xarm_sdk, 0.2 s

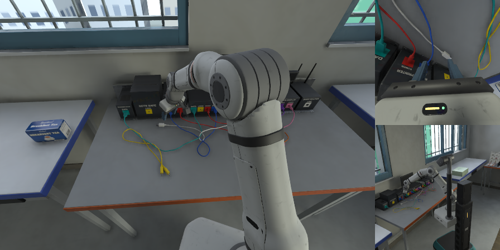R 526 434 80, 15 30 -94, -89 45 0, 52. Base. Head 17 46. Camera 1 175 603, 66 21 -72, 30 -95 0
arm.set_servo_cartesian([525.8, 434.2, 79.6, -179.9, 19.9, -116.6])
arm.set_gripper_position(400)
base.move(0.0, 0.0, 0.0)
head.move(17.4, 45.8)

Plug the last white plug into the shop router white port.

arm.set_servo_cartesian([520.0, 462.7, 72.7, -180.3, 20.2, -114.1])
base.move(0.1, 0.0, 0.0)
